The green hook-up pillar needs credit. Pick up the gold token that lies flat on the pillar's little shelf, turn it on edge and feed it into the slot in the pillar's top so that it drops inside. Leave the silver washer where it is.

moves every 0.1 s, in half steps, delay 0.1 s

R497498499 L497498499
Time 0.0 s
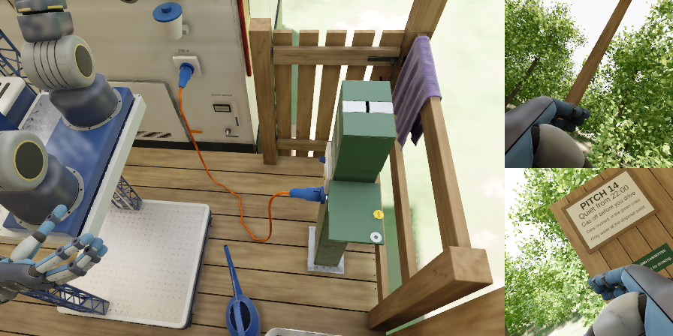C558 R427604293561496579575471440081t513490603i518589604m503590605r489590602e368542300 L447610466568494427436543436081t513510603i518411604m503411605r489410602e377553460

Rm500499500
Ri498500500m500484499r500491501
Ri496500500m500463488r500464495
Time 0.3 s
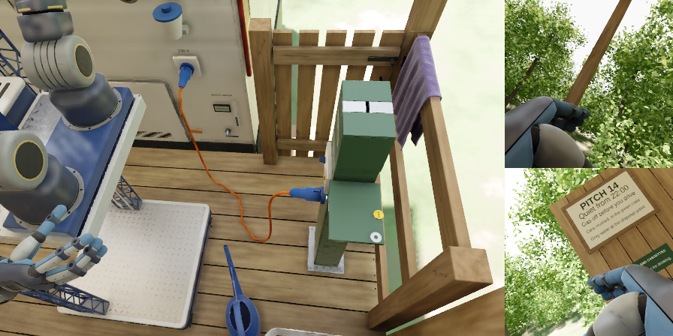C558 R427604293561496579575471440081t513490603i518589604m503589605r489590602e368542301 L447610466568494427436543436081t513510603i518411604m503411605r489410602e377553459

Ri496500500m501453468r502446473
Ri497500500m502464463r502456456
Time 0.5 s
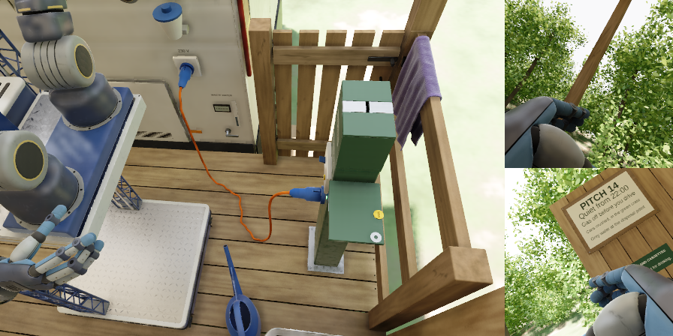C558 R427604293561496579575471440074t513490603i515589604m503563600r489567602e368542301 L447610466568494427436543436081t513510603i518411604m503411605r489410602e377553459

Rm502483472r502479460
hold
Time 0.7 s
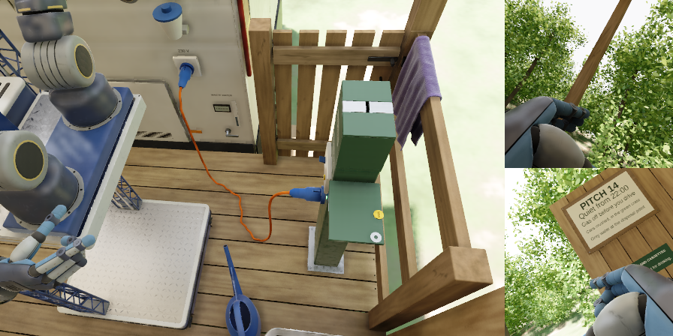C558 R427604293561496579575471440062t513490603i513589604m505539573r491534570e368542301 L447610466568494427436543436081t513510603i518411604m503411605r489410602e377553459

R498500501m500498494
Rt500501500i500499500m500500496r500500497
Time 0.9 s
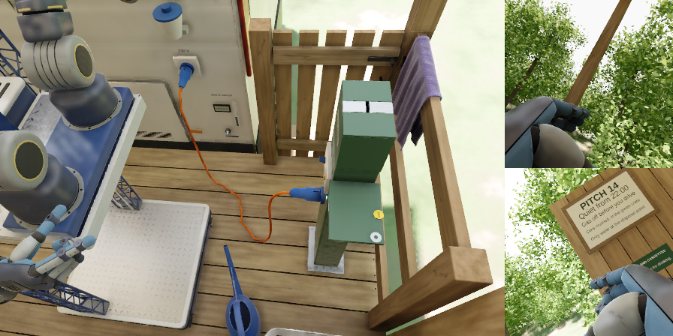C558 R427604293561496579575471440061t513489603i513589604m505537566r491534558e368542301 L447610466568494427436543436081t513510603i518411604m503411605r489410602e377553459

R513506504498500501500t500508501i499491500
R534518509494500505500t500512496i500487494
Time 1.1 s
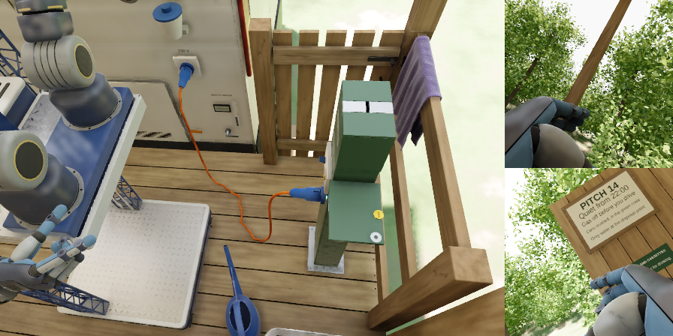C558 R428604293561496579575471440059t513490603i513588604m505536563r491534556e368542300 L447610466568494427436543436081t513510603i518411604m503411605r489410602e377553459

R557532515490500512500t500515490i500485488
R579542522488500515500t500513487i500489488
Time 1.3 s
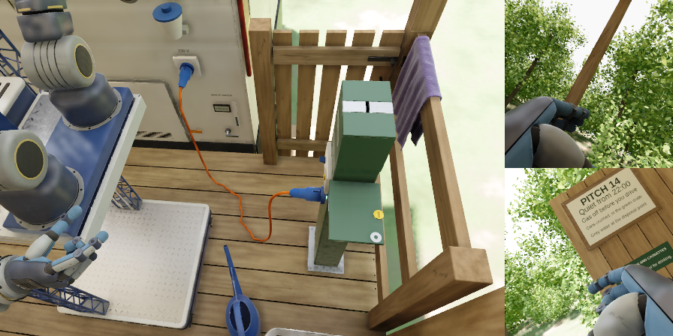C558 R433607295561500579576472441045t513499603i513576602m505537563r491534556e369543300 L447610466568494427436543436081t513510603i518411604m503411605r489410602e377553459

R587546525488502515500t500511490i500490493
R590548526486502516500t500503499i500498500
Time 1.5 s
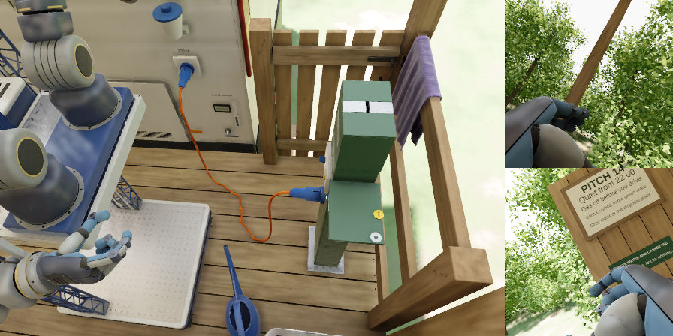C558 R442612297561507579577473443033t513508594i513569593m505537563r491534556e373544298 L447610466568494427436543436081t513510603i518411604m503411605r489410602e377553459

R590550526486502516500t500511499i501489497m500500498r500500498
R590550526485500514500t500504498i500497498m500499500r501500500
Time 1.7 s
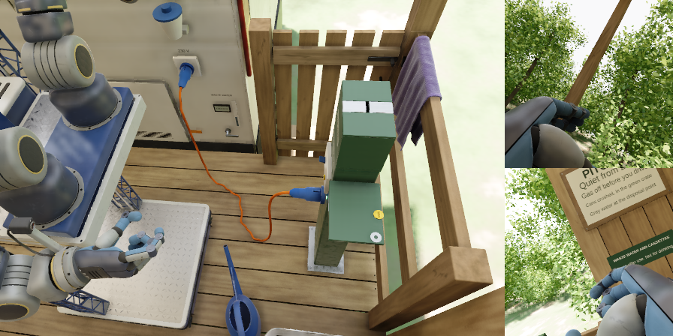C558 R452618300561515578579475444028t513511593i513567593m505537563r491534556e378545296 L447610466568494427436543436081t513510603i518411604m503411605r489410602e377553459

R587548525485500514500t501513494i502488495m500500498r500500499
R587548525486502516500t500497498i500503500m500500501r500500501
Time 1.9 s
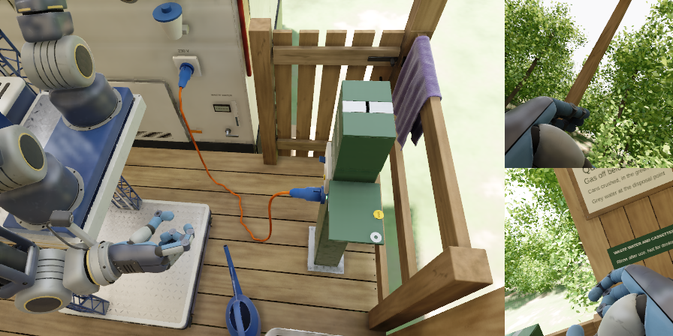C558 R462624303559522577580476445020t513516591i514561591m505536562r492534555e384547294 L447610466568494427436543436081t513510603i518411604m503411605r489410602e377553459

R588550527486502516500t500497500e554522492
R588552527486502516500i499506502e556526491
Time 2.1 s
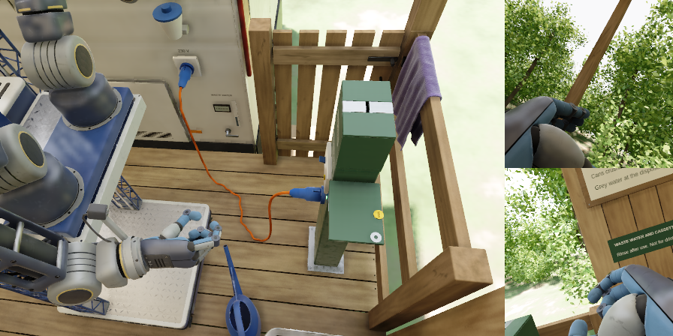C558 R472630306558530576581478446017t513518590i514560590m505537562r492534555e391550293 L447610466568494427436543436081t513510603i518411604m503411605r489410602e377553459

R585552526486502516500
R586552528484502517500
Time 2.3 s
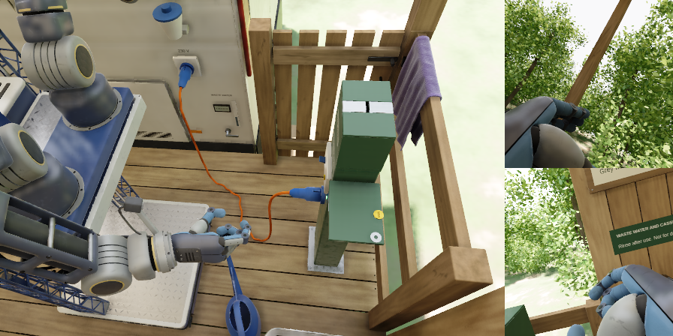C558 R482636309556537574582480447023t513515590i514564591m505537562r492534555e397553292 L447610466568494427436543436081t513510603i518411604m503411605r489410602e377553459

R586552528483502515500
R584552529485500514500
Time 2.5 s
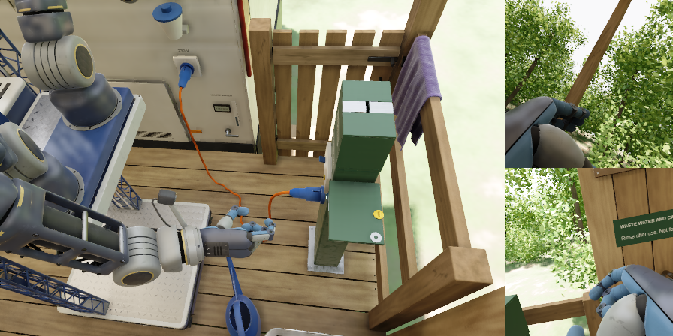C558 R491642312554545571583483448023t513515591i513564591m505537562r492534555e404556293 L447610466568494427436543436081t513510603i518411604m503411605r489410602e377553459

R584554529486500516500
R584554529486502516500e568540519
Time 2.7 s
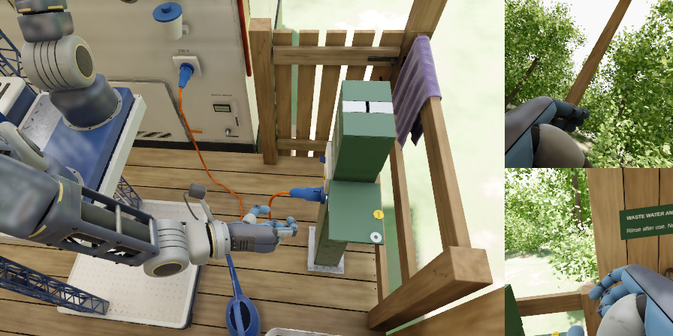C558 R501648315551552569585485449023t513515591i513564591m505537562r492534555e412560294 L447610466568494427436543436081t513510603i518411604m503411605r489410602e377553459

R583556527485502514500e567542522
R582556528485502514500e567546531
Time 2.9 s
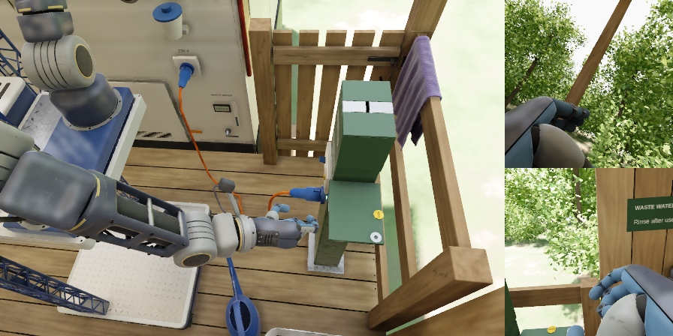C558 R510655318548558566585487449023t513515591i513564591m505537562r492534555e419564296 L447610466568494427436543436081t513510603i518411604m503411605r489410602e377553459

R581558530486502516500
R581560530486502516500
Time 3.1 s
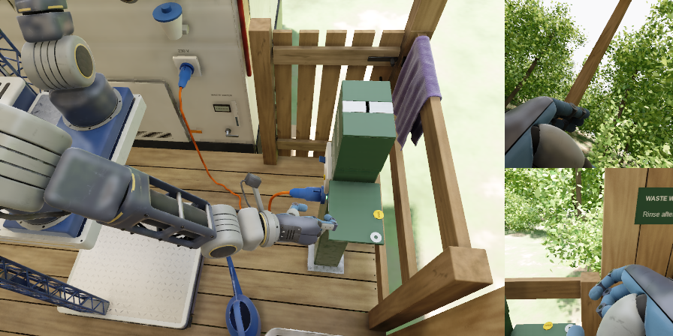C558 R519662321545564562586489449023t513515591i513564591m505537562r492534555e427569299 L447610466568494427436543436081t513510603i518411604m503411605r489410602e377553459

R581560530486500516500
R579562531486500516500
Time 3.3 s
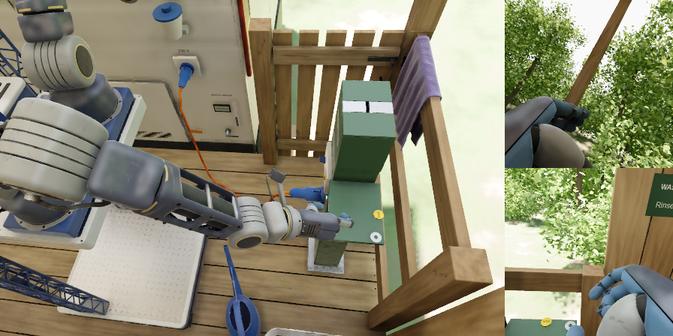C558 R528669324541570559586492450023t513515591i513564591m505537562r492534555e434575304 L447610466568494427436543436081t513510603i518411604m503411605r489410602e377553459

R576564530485502514500e562564569
R575566531485502514500e561572579
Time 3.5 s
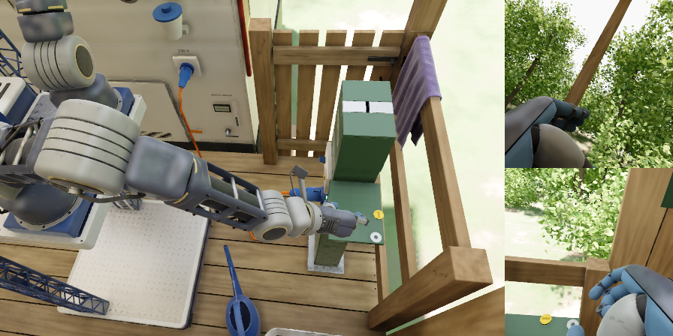C558 R535674327537574556587494450023t513515591i513564591m505537562r492534555e441581309 L447610466568494427436543436081t513510603i518411604m503411605r489410602e377553459

R567564531488502511500e550576567
R558558526492502506500e539580541
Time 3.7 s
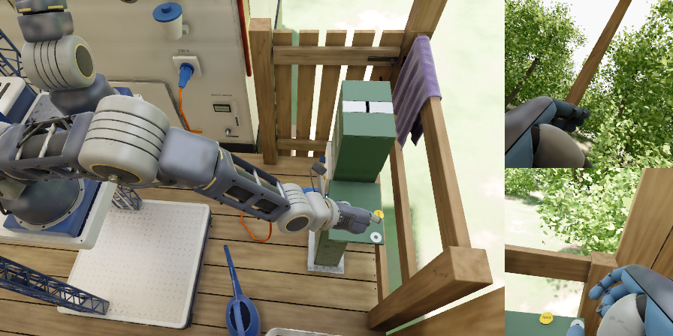C558 R545684331532580551587497450023t513515591i513564591m505537562r492534555e447589317 L447610466568494427436543436081t513510603i518411604m503411605r489410602e377553459

R544546520e527570522
R531534513e516554510
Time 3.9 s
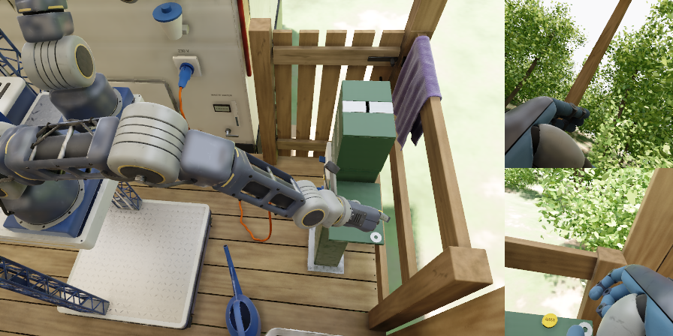C558 R551690333530582549587498450023t513515591i513564591m505537562r492534555e452598322 L447610466568494427436543436081t513510603i518411604m503411605r489410602e377553459

R518518509e510534506
R506506504e503514501
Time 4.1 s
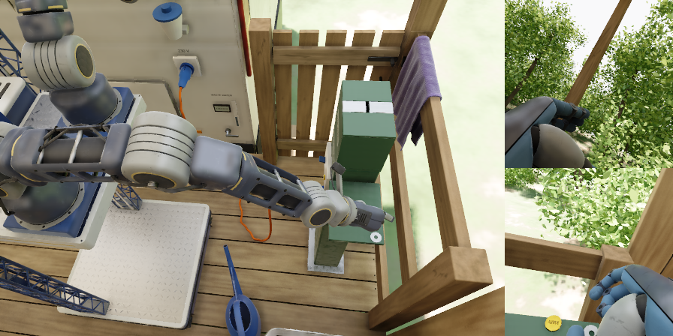C558 R554693335531582549587497450023t513515591i513564591m505537562r492534555e454604323 L447610466568494427436543436081t513510603i518411604m503411605r489410602e377553459

Re501504502
hold
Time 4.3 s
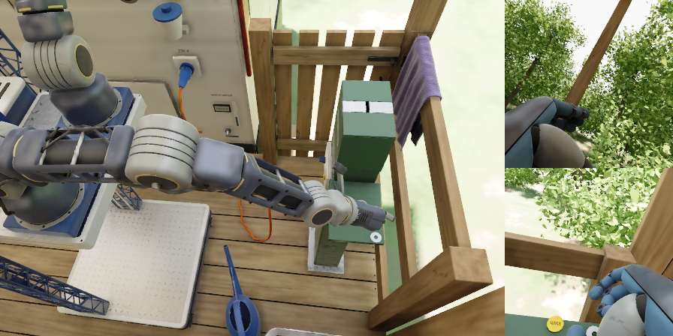C558 R554694335531582549586497450023t513515591i513564591m505537562r492534555e454606323 L447610466568494427436543436081t513510603i518411604m503411605r489410602e377553460

hold
hold
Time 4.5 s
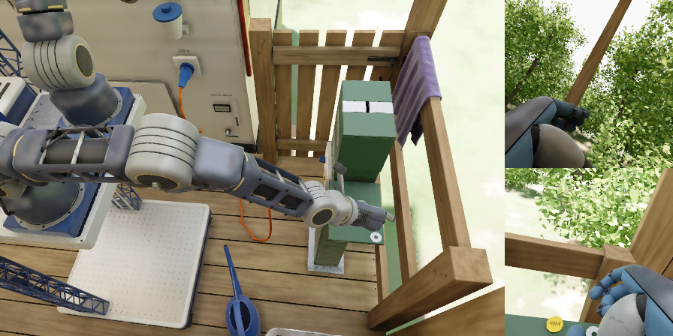C558 R554694335531582549586497450023t513515591i513564591m505537562r492534555e454606323 L447610466568494427436543436081t513510603i518411604m503411605r489410602e377553460

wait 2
R495496498
hold
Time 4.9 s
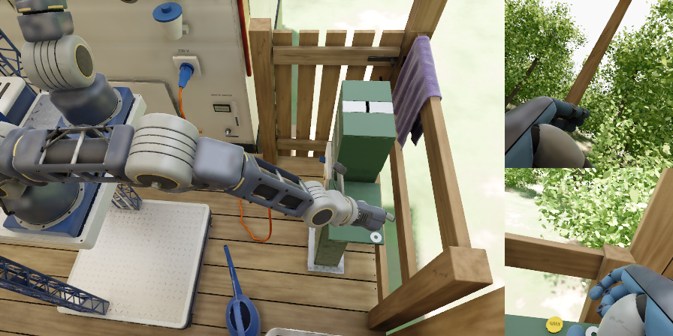C558 R554694335531582549586497450023t513515591i513564591m505537562r492534555e454606323 L447610466568494427436543436081t513510603i518411604m503411605r489410602e377553459

R497496499
hold
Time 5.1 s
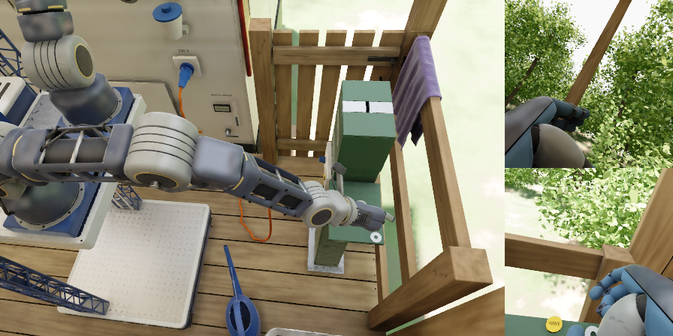C558 R554694335531582549586497450023t513515591i513564591m505537562r492534555e454605323 L447610466568494427436543436081t513510603i518411604m503411605r489410602e377553459

hold
R514518511500512500500
R531536520501526502500e518550596
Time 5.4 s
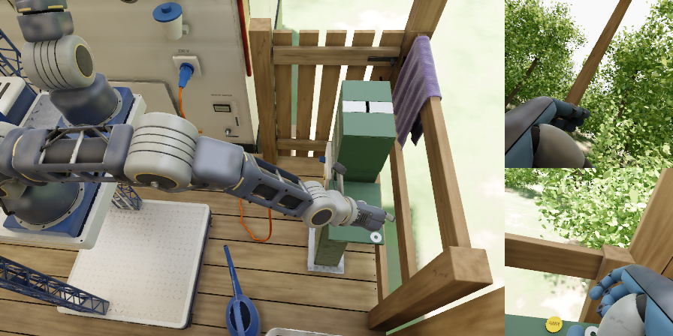C558 R554694335532582548586497449023t513515591i513564591m505537562r492534555e454605323 L447610466568494427436543436081t513510603i518411604m503411605r489410602e377553459

R537550528501534502500
R537554524499536498500 L498498501
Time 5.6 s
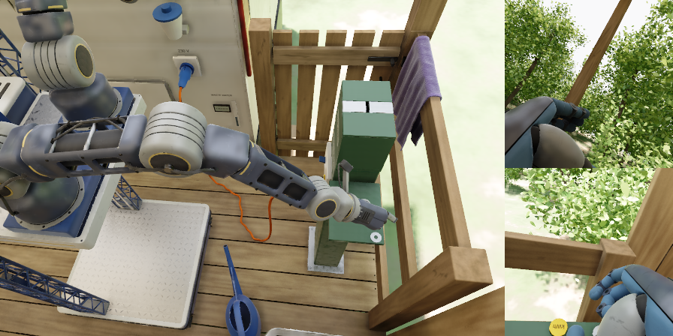C558 R559699337536582545580498440023t513515591i513564591m505537562r492534555e456610333 L447610466568494427436543436081t513510603i518411604m503411605r489410602e377553459

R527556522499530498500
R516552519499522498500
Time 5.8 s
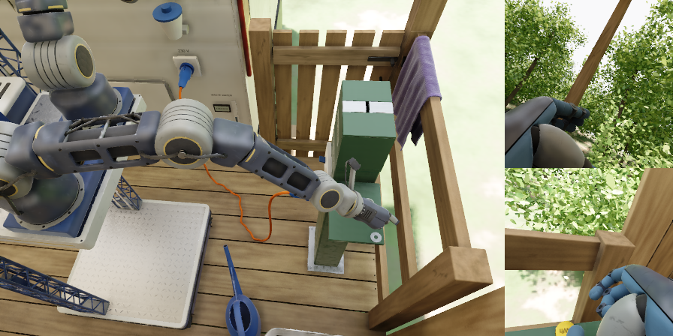C558 R563705340541582540571498430023t513515591i513564591m505537562r492534555e457620343 L447610466568494427436543437081t513510603i518411604m503411605r489410602e377553459

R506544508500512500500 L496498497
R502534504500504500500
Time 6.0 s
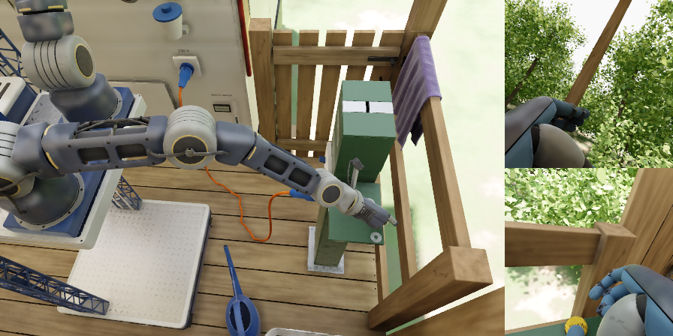C558 R564711341544582537567498425023t513515591i513564591m505537562r492534555e456629349 L447610466568494427436543436081t513510603i518411604m503411605r489410602e377553459

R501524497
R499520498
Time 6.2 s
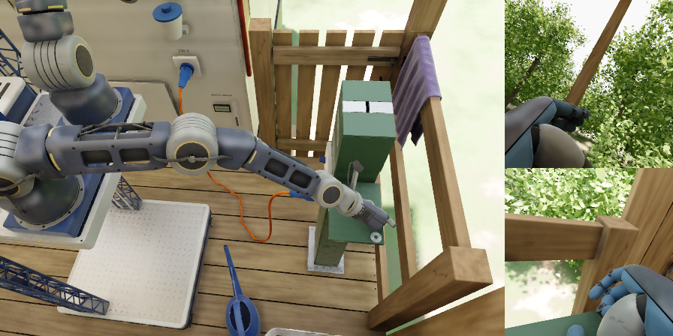C558 R565714342544582537566498425023t513515591i513564591m505537562r492534555e456635349 L447610466568494427436543436081t513510603i518411604m503411605r489410602e377553459

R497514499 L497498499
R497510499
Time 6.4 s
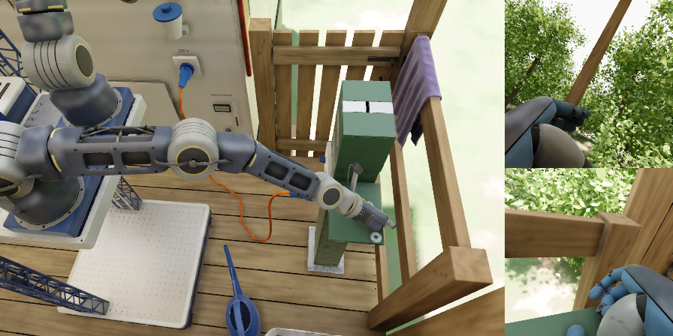C558 R565717341544582536566498425023t514515591i513564591m505537562r492534555e456638348 L447610466568494427436543436081t513510603i518411604m503411605r489410602e377553459

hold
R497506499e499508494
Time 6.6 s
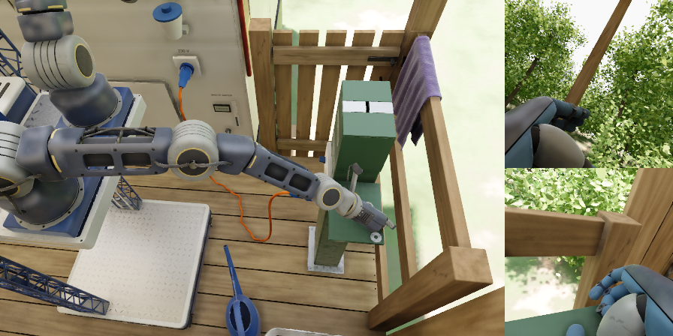C558 R565717341544582537566498425023t514515590i513564591m505537562r492534555e456639348 L447610466568494427436543436081t513510603i518411604m503411605r489410602e377553459

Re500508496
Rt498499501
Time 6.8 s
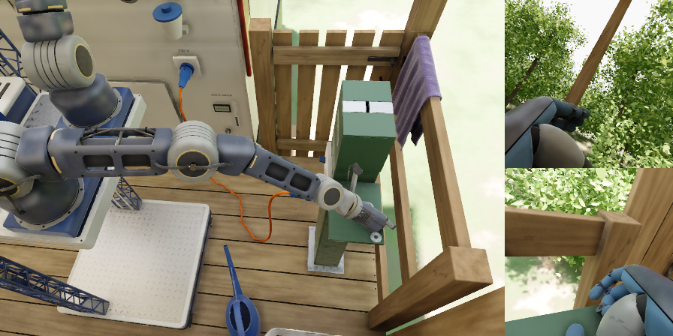C558 R565717341544582537566498425023t515515590i513564591m505537562r492534555e456639347 L447610466568494427436543436081t513510603i518411604m503411605r489410602e377553459

R496502500
R491486500500494500500
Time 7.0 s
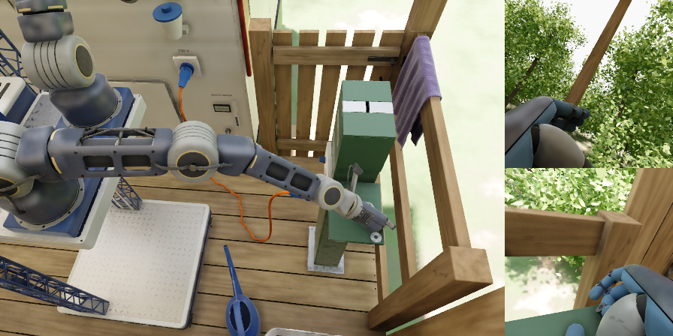C558 R565717341544582537566498425023t515515590i513564591m505537562r492534555e456639347 L447610466568494427436543436081t513510603i518411604m503411605r489410602e377553459

R482468500500488500500t497499501
R462450501500482500500t499500500 L496498500
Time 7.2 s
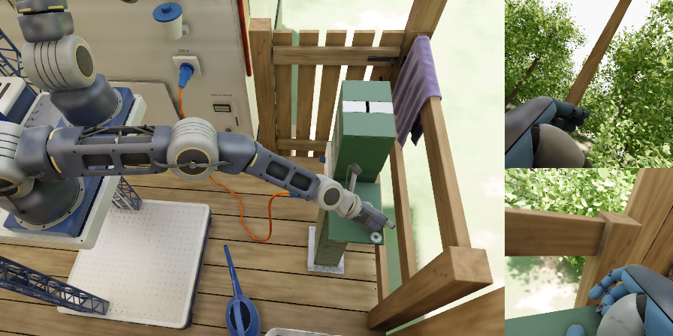C558 R564715341543582538568498427023t513514591i513564591m505537562r492534555e456637347 L447610466568494427436543436081t513510603i518411604m503411605r489410602e377553459

R441446503500476500500e497396533
R425452503501474502500t501500500e489402535
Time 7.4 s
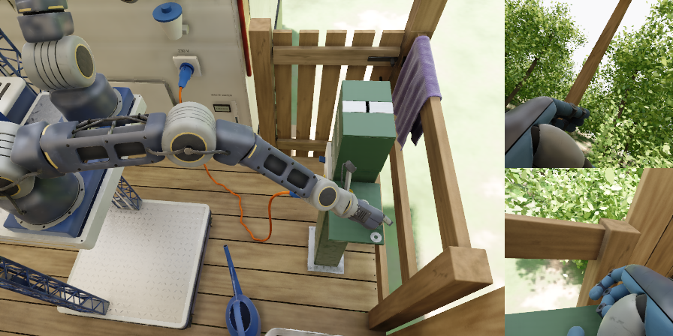C558 R559710342540582541573498432023t512514591i513564591m505537562r492534555e457627349 L447610466568494427436543436081t513510603i518411604m503411605r489410602e377553459

R415462501501474502500t501500500e487414523
R415472501501474502500e488430511
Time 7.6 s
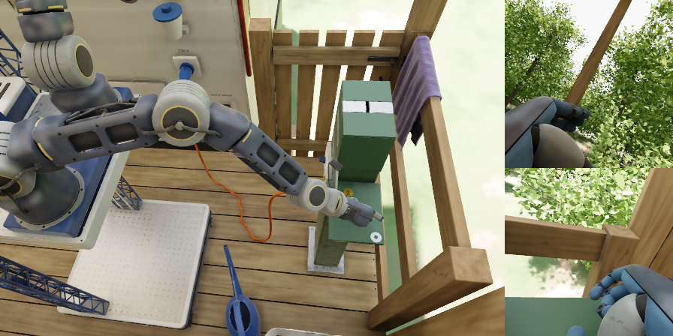C558 R551705342536582545580499439023t513515591i513564591m505537562r492534555e455616353 L447610466568494427436543436081t513510603i518411604m503411605r489410602e377553459

R421482500501476502500
R436492502501480502500
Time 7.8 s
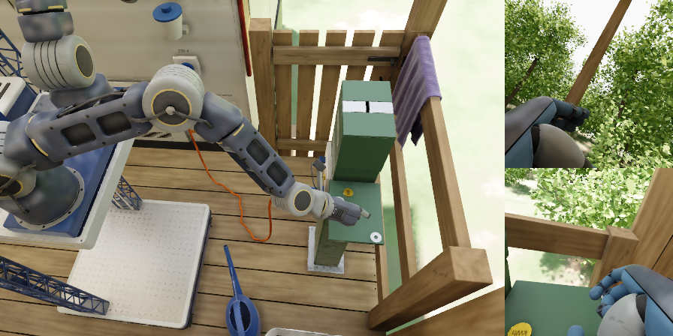C558 R542703342531582548585499447023t513515591i513564591m505537562r492534555e454608355 L447610466568494427436543436081t513510603i518411604m503411605r489410602e377553459

R454498501501486502500
R473498500
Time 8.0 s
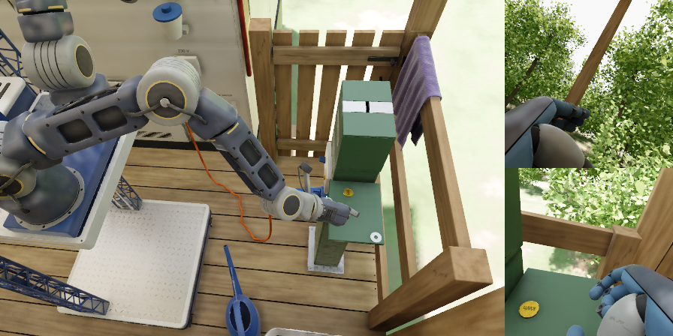C558 R535702342527582550588500453023t513515591i513564591m505537562r492534555e453604355 L447610466568494427436543436081t513510603i518411604m503411605r489410602e377553459

R488500499
hold
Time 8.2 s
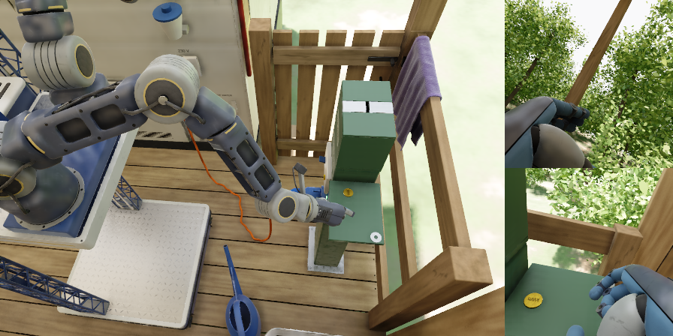C558 R533702343526582551589500454023t513515591i513564591m505537562r492534555e453603356 L447610466568494427436543436081t513510603i518411604m503411605r489410602e377553459

R497498499500498500500
hold
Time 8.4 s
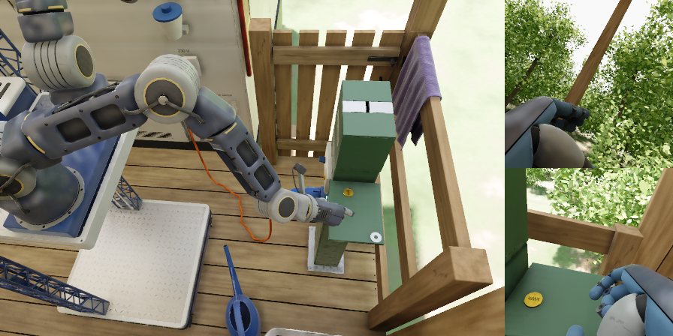C558 R533702343526582551589500455023t513515591i513564591m505537562r492534555e453603356 L447610466568494427436543436081t513510603i518411604m503411605r489410602e377553459

hold
R522508525500498500500
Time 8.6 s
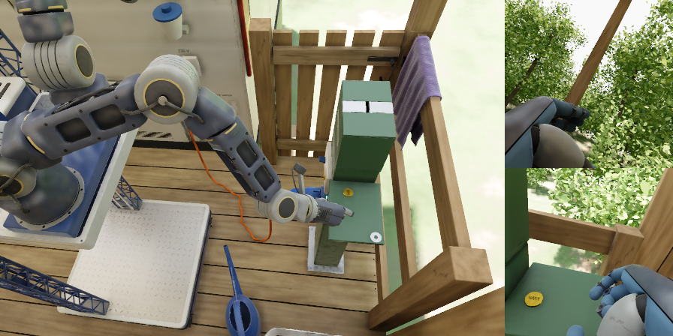C558 R533702343525582551589500455023t513515591i513564591m505537562r492534555e453603355 L447610466568494427436543436081t513510603i518411604m503411605r489410602e377553459

R542520551501494502500
R545528558501490502500
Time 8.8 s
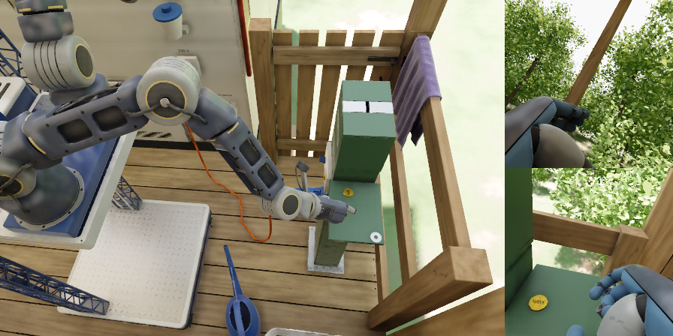C558 R536704346525582552590501456023t513515591i513564591m505537562r492534555e453604356 L447610466568494427436543436081t513510603i518411604m503411605r489410602e377553459

R544528551503490501500
R535528543
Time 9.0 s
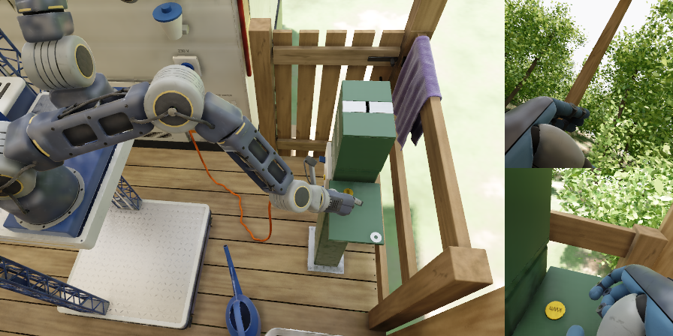C558 R541707352522582553592501460023t513515591i513564591m505537562r492534555e454609355 L447610466568494427436543436081t513510603i518411604m503411605r489410602e377553459

R524526530500498500500
R515526520
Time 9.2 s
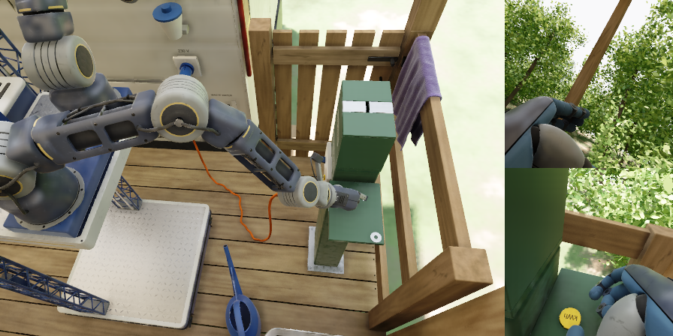C558 R545710357521582554592502461023t513515591i513564591m505537562r492534555e455615354 L447610466568494427436543436081t513510603i518411604m503411605r489410602e377553459

R507524510
R503520505
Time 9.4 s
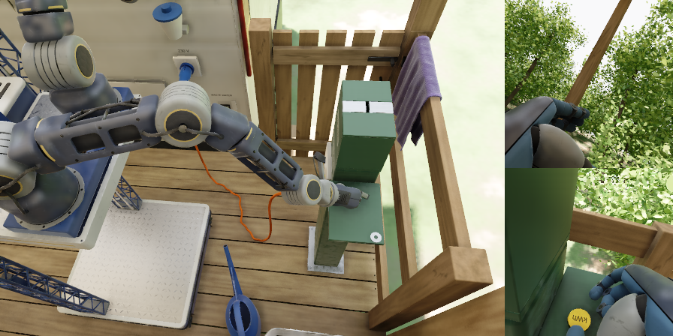C558 R546714359520582554592502462023t513515591i513564591m505537562r492534555e455619354 L447610466568494427436543436081t513510603i518411604m503411605r489410602e377553459

R501516502
R500512500
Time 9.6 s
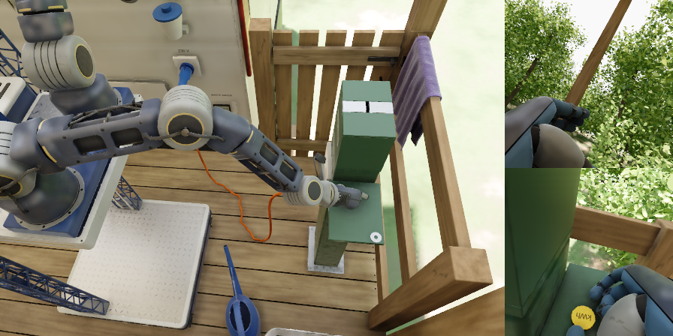C558 R547716359520582554592502462023t513515591i513564591m505537562r492534555e456621354 L447610466568494427436543436081t513510603i518411604m503411605r489410602e377553459

R497508499
hold
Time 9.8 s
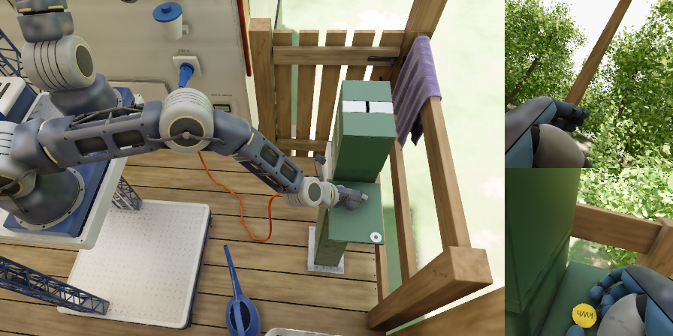C558 R547717359521582554592502462023t513515591i514563591m505537562r492534555e456623354 L447610466568494427436543436081t513510603i518411604m503411605r489410602e377553459

R496504500500498500500
Ri500501501
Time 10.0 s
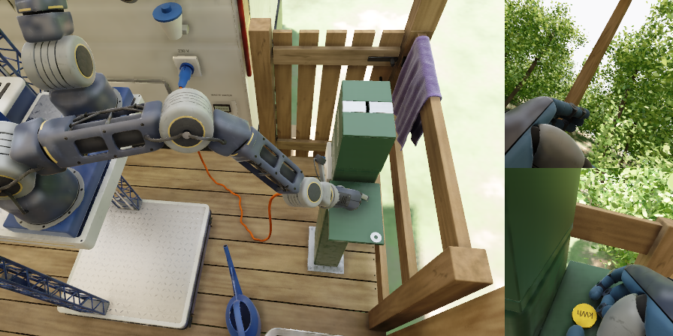C558 R547717359521582554592502462023t514515591i514563591m505537562r492534555e456623354 L447610466568494427436543436081t513510603i518411604m503411605r489410602e377553459

hold
Rt500505500i500496501
hold
